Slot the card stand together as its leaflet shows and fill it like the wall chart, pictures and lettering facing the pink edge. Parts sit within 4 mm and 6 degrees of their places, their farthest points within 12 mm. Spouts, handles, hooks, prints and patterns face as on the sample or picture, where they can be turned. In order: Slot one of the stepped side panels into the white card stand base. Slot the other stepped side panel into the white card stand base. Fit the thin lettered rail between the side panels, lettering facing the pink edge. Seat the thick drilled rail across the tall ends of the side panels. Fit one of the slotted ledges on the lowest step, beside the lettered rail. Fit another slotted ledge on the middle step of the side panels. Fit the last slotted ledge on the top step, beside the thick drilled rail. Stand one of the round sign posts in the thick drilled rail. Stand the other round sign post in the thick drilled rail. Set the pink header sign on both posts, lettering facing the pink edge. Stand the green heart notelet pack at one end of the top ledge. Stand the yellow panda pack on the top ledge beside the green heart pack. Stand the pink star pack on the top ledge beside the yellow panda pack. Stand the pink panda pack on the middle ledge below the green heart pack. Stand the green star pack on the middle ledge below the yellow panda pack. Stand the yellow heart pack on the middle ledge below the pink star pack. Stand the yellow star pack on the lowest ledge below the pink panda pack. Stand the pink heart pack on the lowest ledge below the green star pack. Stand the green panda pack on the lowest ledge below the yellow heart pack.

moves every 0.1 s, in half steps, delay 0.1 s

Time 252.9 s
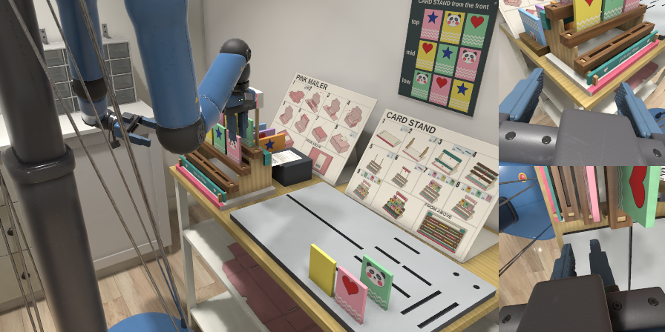C526 R493616522500600504585498553022e465581451 L420640591595525482477519405094e390580540

R545516408496500499500
R545514408494500500500
R545514406495502502500
R545516408
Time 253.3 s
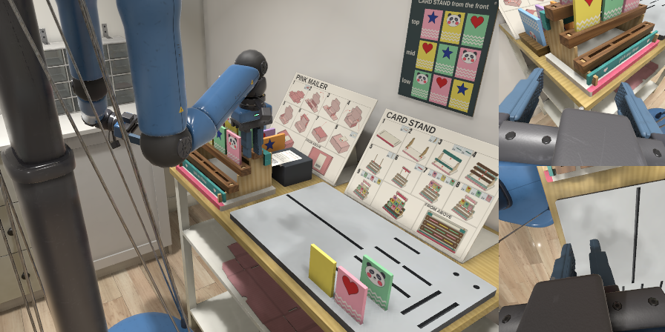C526 R503619501500600501585499553022e460582438 L420640591595525482477519405094e390580540

R545516408496500499500
R545514406496500499500
R547516407
R546516408
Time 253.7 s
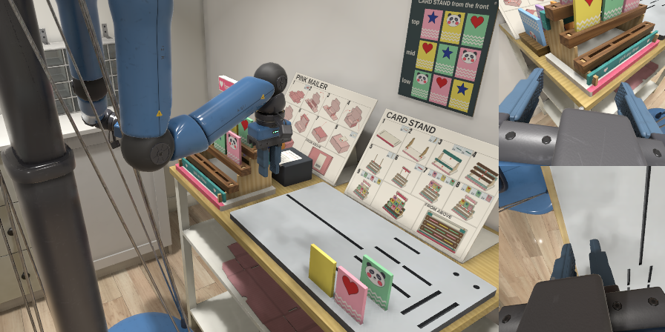C526 R511622483500600500585500552022e452581432 L420640591595525482477519405094e390580540

R546514408
R546516408
R547518407
R547518407
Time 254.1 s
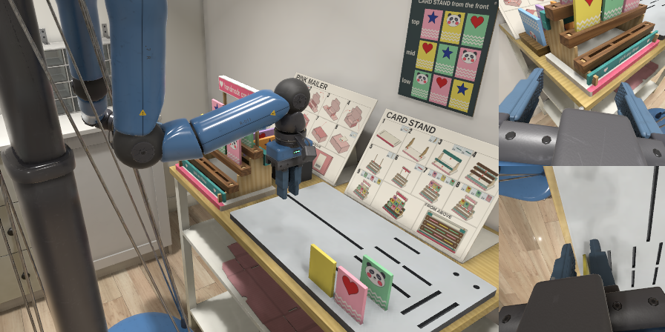C526 R521626462499600500585500552022e448581435 L420640591595525482477519405094e390580540

R546520408
R546522408
R543526413
R538530426
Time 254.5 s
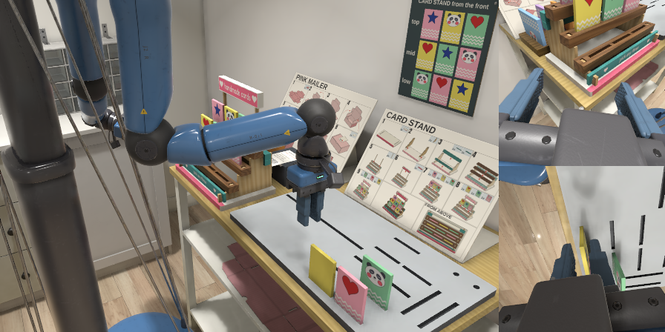C526 R532631439500600500585500552022e452581439 L420640591595525482477519405094e390580540

R529532445
R519530466
R510524484
R504512495
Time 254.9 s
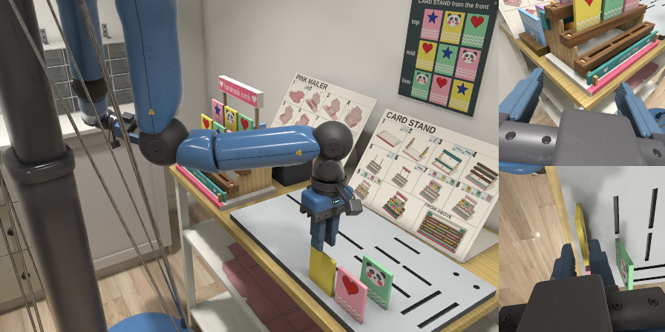C526 R537637429499600500585500552022e458582440 L420640591595525482477519405094e390580540

hold
hold
R500510500
R500520500
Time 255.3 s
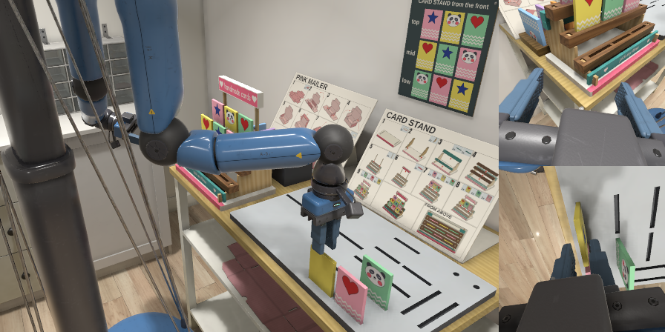C526 R538639429500600500585500552022e459582440 L420640591595525482477519405094e390580540

R500528500
R500534500
R500530500
R500520500
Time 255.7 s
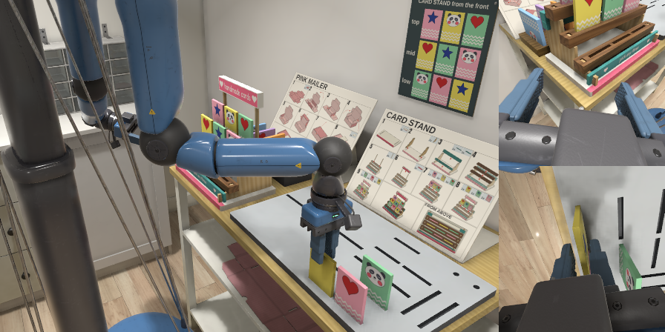C526 R538646429500600500585500552022e459582440 L420640591595525482477519405094e390580540

R500510500
hold
hold
R500500500500500500485
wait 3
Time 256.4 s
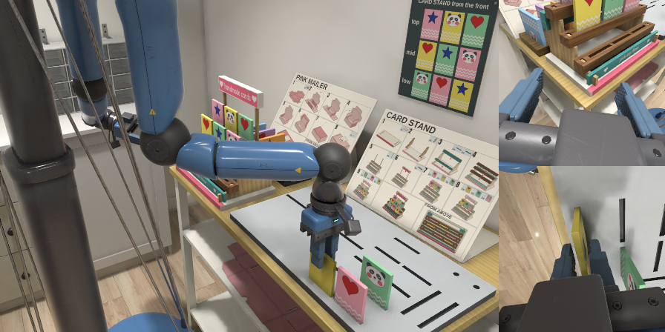C526 R538648429500600500585500552022e459582440 L420640591595525482477519405094e390580540

hold
hold
R500496500
R500486500500500500497
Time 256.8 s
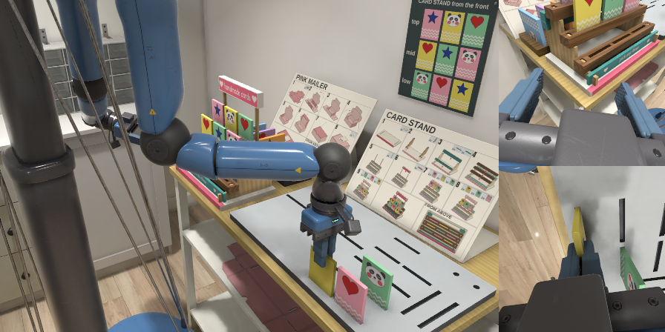C526 R538648429500600500585500552007e459582440 L420640591595525482477519405094e390580540

R499476502
R496462505
R494452511500504500500
R486456527500512500500
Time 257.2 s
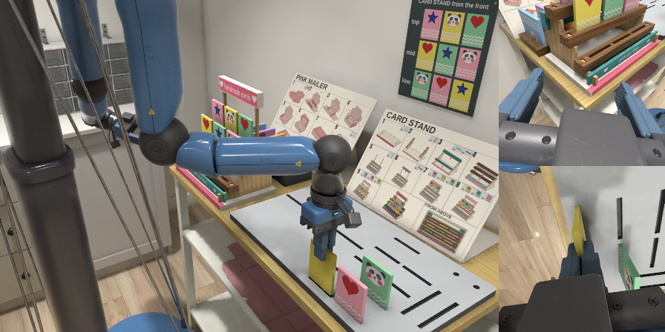C526 R538644429500600500585500552007e458582440 L420640591595525482477519405094e390580540

R476464542500522500500
R474476548500530500500
R475484544502536501500
R476488542502538501500
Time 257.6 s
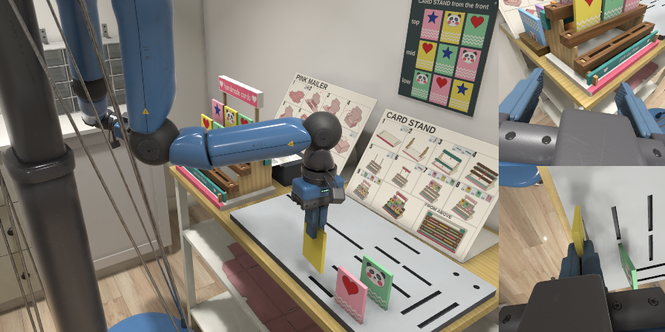C526 R534635436500600499591500541007e453581440 L420640591595525482477519405094e390580540

R478492541500538500500
R478492541500538500500
R477492540502538501500
R477494540502536501500
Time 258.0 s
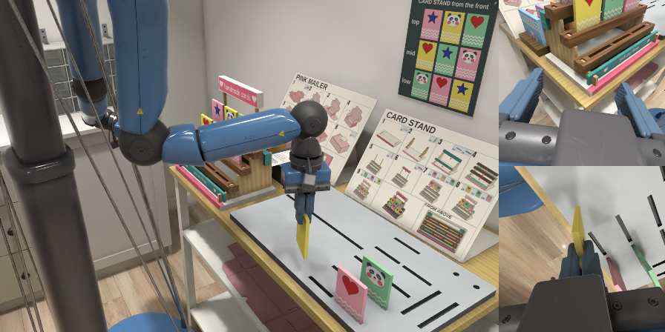C526 R528633447500600499600500509007e449581438 L420640591595525482477519405094e390580540

R476494542500536500500
R476494542500538500500
R478494541502538501500
R478496541502538501500
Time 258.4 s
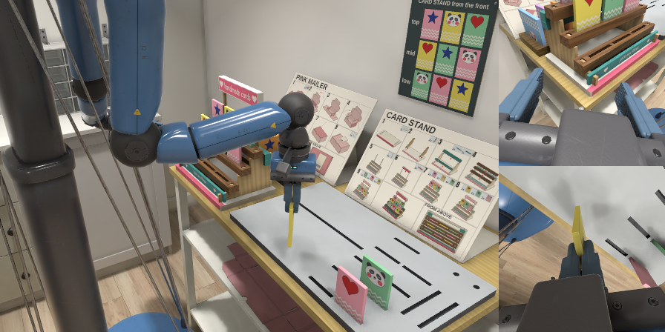C526 R523631456500600499598500481007e446580435 L420640591595525482477519405094e390580540

R478496541502538501500
R477496540500538500500
R477496540500538500500
R478496541502538501500
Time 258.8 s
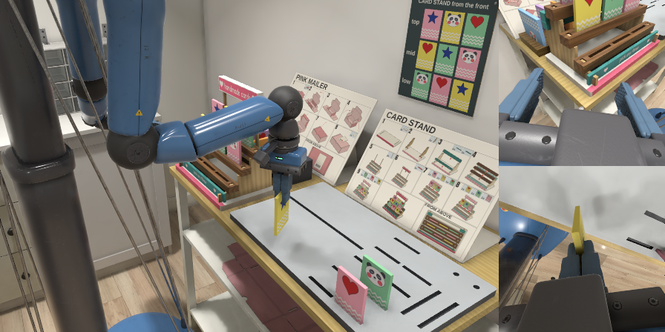C526 R518630465500600499588500453007e446580432 L420640591595525482477519405094e390580540

R478496541502538501500
R478494543500538500500
R476494542500536500500
R477496540502536501500
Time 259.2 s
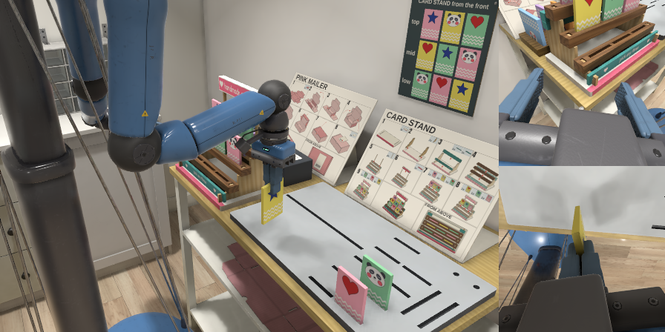C526 R513630474500600500573500432007e447580430 L420640591595525482477519405094e390580540

R477496540502538501500
R477496540500538500500
R478496541500538500500
R478494541502538501500
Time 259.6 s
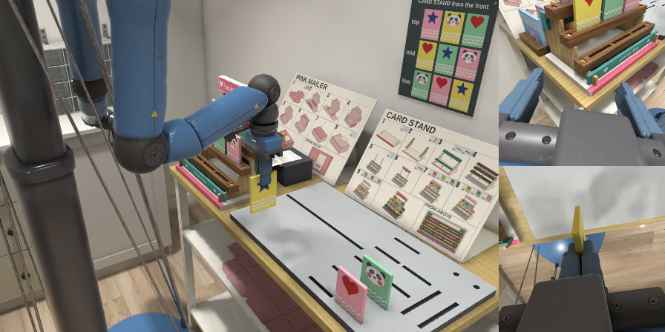C526 R508629483500600500551500414007e450580429 L420640591595525482477519405094e390580540

R478494541502538501500
R478496541500538500500
R476496542500538500500
R477496540502538501500
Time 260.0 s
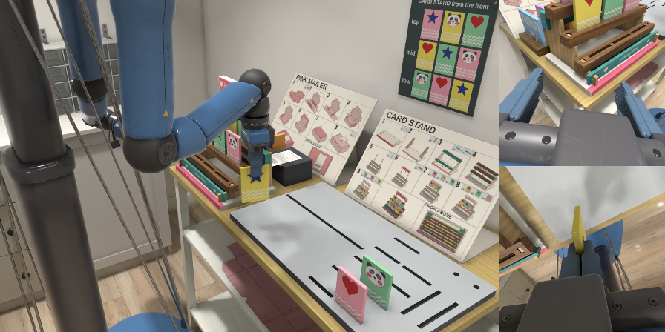C526 R503628493500600500521499402007e454581431 L420640591595525482477519405094e390580540

R478494541502538501500
R478494541500536500500
R477496540500536500500
R476496542502538501500
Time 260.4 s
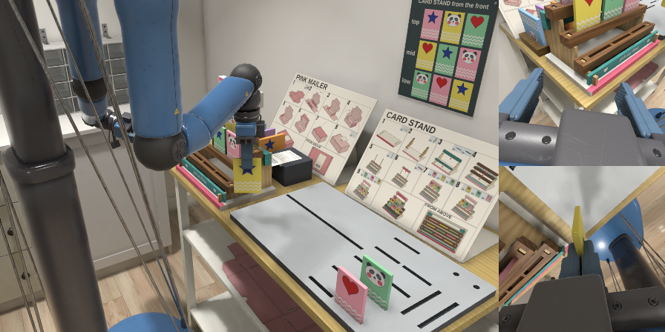C526 R498627501500600500495500400007e458581434 L420640591595525482477519405094e390580540

R477496540502538501500
R478496541500538500500
R478496541500538500500
R478496541502538501500
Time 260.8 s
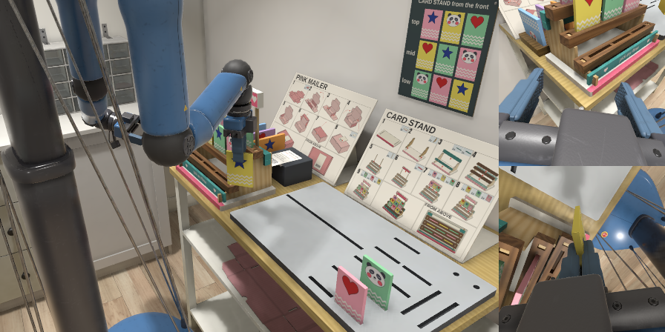C526 R492626512501600500463500407007e461582440 L420640591595525482477519405094e390580540

R477498540502536501500
R477500540500536500500
R478500543500538500500
R478500541500538500500
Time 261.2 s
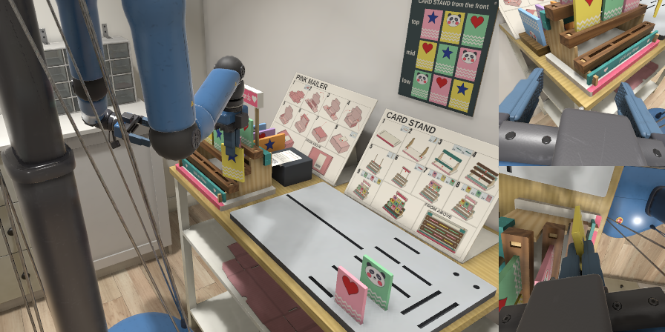C526 R487626521501600500438500421007e463581446 L420640591595525482477519405094e390580540

R477502540502536501500
R475508544502532501500
R475514546500526500500
R481520535500514500500
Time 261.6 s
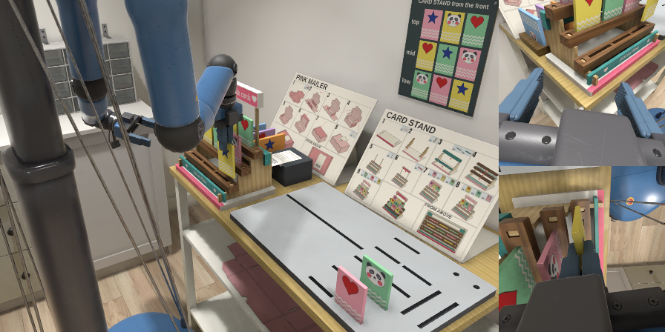C526 R482627531501600500419500441007e464580454 L420640591595525482477519405094e390580540

R488522521
R495514507502502501500
hold
R501498498500500500500
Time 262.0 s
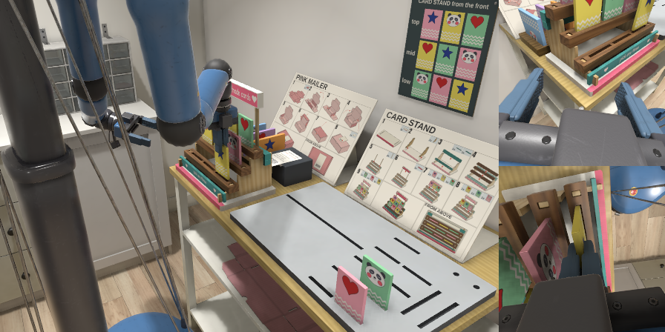C526 R479631536501600499415500447007e464580458 L420640591595525482477519405094e390580540

hold
hold
R497502501
R497504501
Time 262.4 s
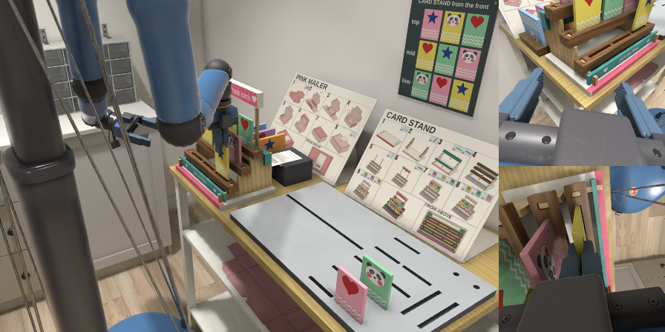C526 R479631536501600500415500447007e464580458 L420640591595525482477519405094e390580540

R498506499
R500506500
R501508498
R500508500
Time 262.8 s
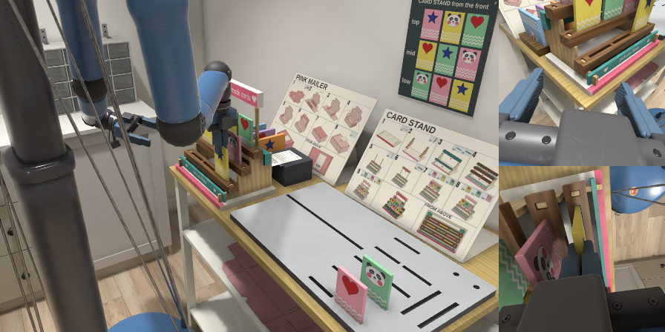C526 R479633536501600500415500447007e464580458 L420640591595525482477519405094e390580540

R500508500
R500508500
R501508498
R501508498
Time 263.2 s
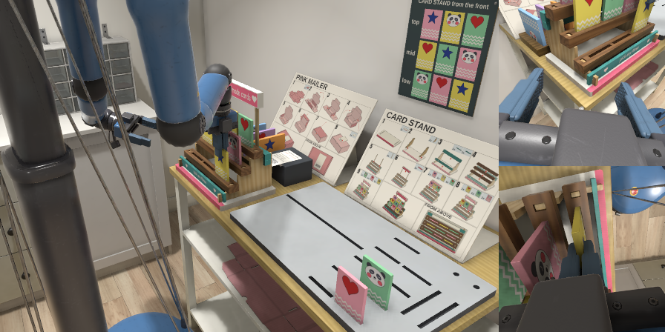C526 R479635536501600500415500447007e464580458 L420640591595525482477519405094e390580540

R501508498
R501508498
R500506500499500502500
hold
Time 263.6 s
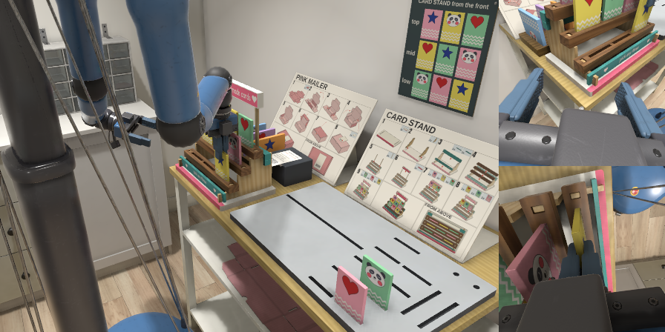C526 R479637536500600500415500447007e464580458 L420640591595525482477519405094e390580540

R500502500500500500500
hold
R500500500
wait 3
R500500500500500500512
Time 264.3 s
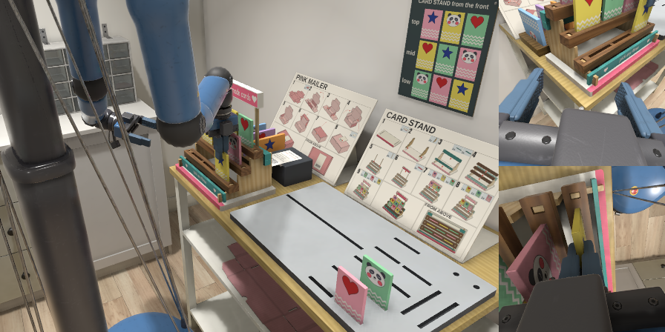C526 R479637536500600500415500447007e464580458 L420640591595525482477519405094e390580540

hold
hold
hold
hold
R500488500
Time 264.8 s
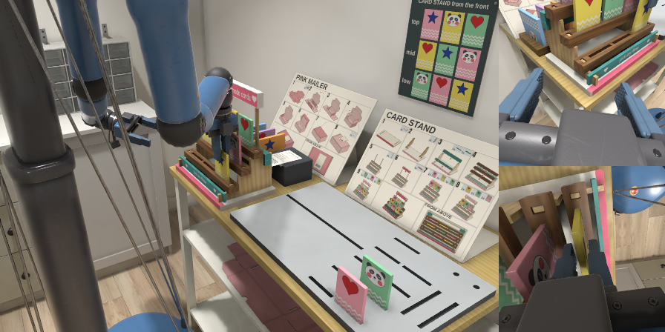C526 R479637536500600500415500447019e464580458 L420640591595525482477519405094e390580540

R500472500
R501456496
R503444492
R513450475
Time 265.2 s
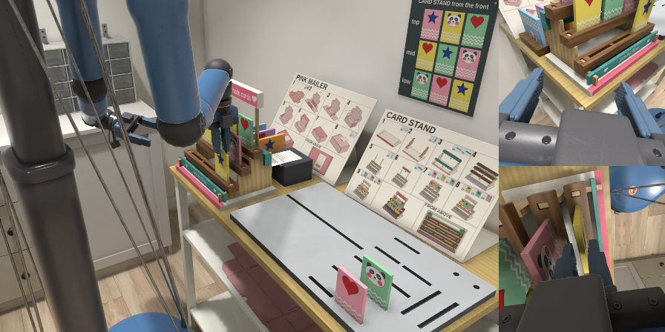C526 R479629536500600500415500447019e464580458 L420640591595525482477519405094e390580540

R527466450
R539482429
R546490415500500500503
R550498410
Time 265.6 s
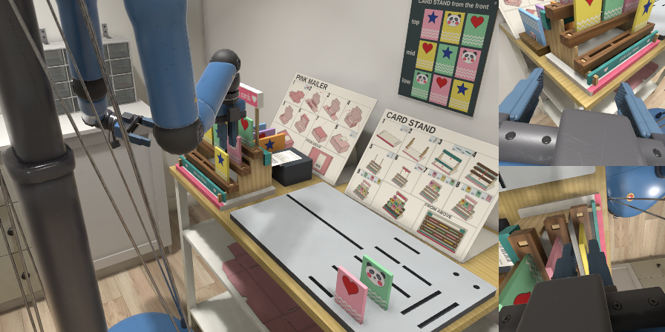C526 R486623524500600500415500447019e464581450 L420640591595525482477519405094e390580540

R550502410
R550506410
R550508410
R550508410
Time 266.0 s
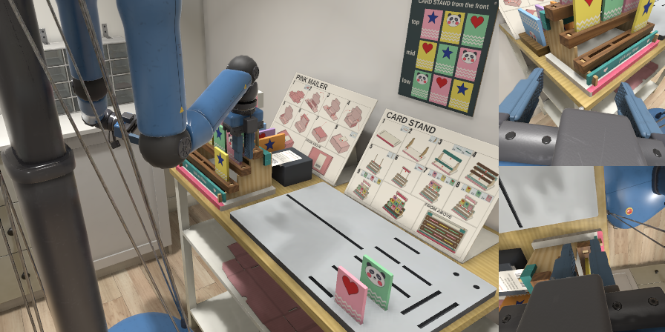C526 R497623503499600501415500447022e459582437 L420640591595525482477519405094e390580540

R550508410
R551510408
R553510409
R552508410
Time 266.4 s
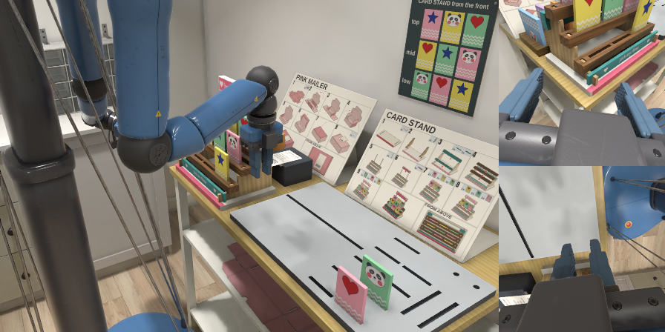C526 R508625483499600501415500447022e451581430 L420640591595525482477519405094e390580540

R552508410496502499500
R553508409
R553508409
R553510409
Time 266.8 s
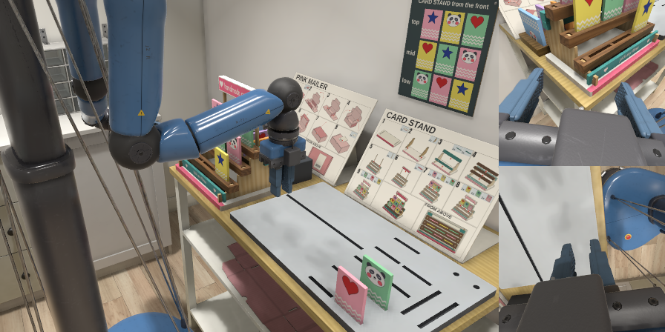C526 R518626466499600500415499448022e447580433 L420640591595525482477519405094e390580540

R552510410
R553508409
R553508409
R553510409
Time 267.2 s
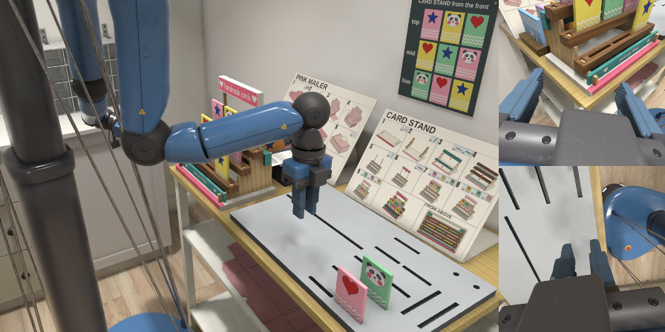C526 R530628443499600500415500448022e451581439 L420640591595525482477519405094e390580540

R553512409
R553514409
R552518410
R545522423
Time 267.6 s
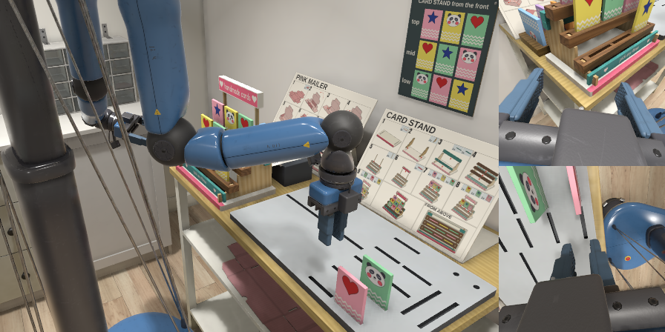C526 R542631423499600500415500448022e462582439 L420640591595525482477519405094e390580540

R539526435
R527528457
R515526478
R505516491
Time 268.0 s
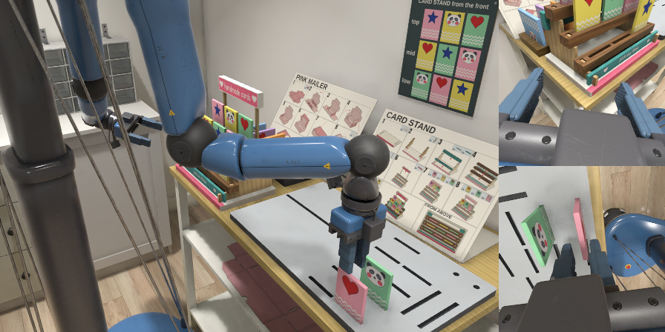C526 R548637411499600500415499448022e473581436 L420639591595525482477519405094e390580540

hold
R500500500
hold
hold
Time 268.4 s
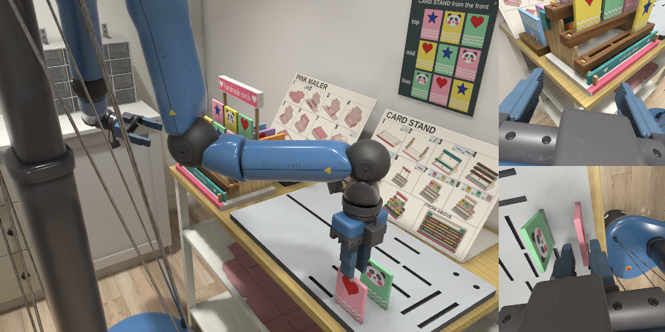C526 R549639410500600500415499448022e473581436 L420640591595525482477519405094e390580540

R501508498
R500518500
R500528500
R500534500
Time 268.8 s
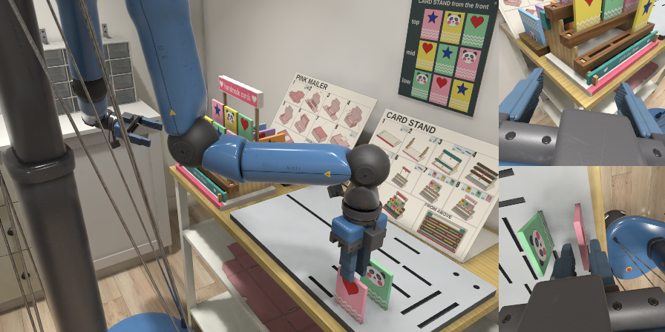C526 R549642410500600500415499448022e473581436 L420640591595525482477519405094e390580540

R500530500
R500522500
R500512500
hold
